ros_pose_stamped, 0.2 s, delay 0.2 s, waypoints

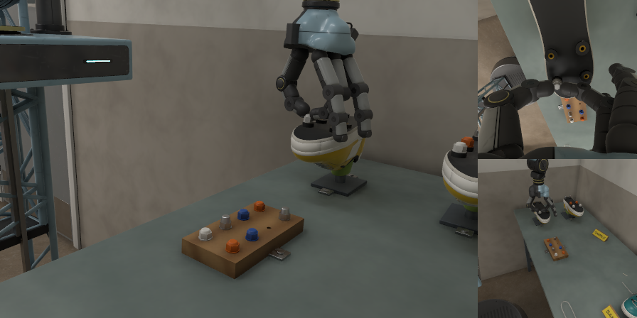R 542 299 953, 1 1 -100, 94 -34 0, 8, tips 0 -17 158, 30 94 176, 0 14 160, -30 95 177. Camera 819 -349 1083, -52 80 -30, 83 56 6
pose: {position: {x: 0.5423, y: 0.2993, z: 0.9532}, orientation: {x: -0.818, y: -0.575, z: -0.004, w: 0.001}}
gripper: {position: 0.0075}
thumb: {thumb_x: 0.0000, thumb_y: -0.0167, thumb_z: 0.1576}
index: {index_x: 0.0303, index_y: 0.0944, index_z: 0.1764}
middle: {middle_x: 0.0000, middle_y: 0.0141, middle_z: 0.1603}
ring: {ring_x: -0.0303, ring_y: 0.0947, ring_z: 0.1765}

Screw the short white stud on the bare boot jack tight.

pose: {position: {x: 0.5408, y: 0.2982, z: 0.9528}, orientation: {x: -0.981, y: -0.193, z: -0.003, w: 0.004}}
gripper: {position: 0.0000}
thumb: {thumb_x: 0.0000, thumb_y: -0.0137, thumb_z: 0.1558}
index: {index_x: 0.0303, index_y: 0.0945, index_z: 0.1763}
middle: {middle_x: 0.0000, middle_y: 0.0071, middle_z: 0.1571}
ring: {ring_x: -0.0303, ring_y: 0.0946, ring_z: 0.1766}
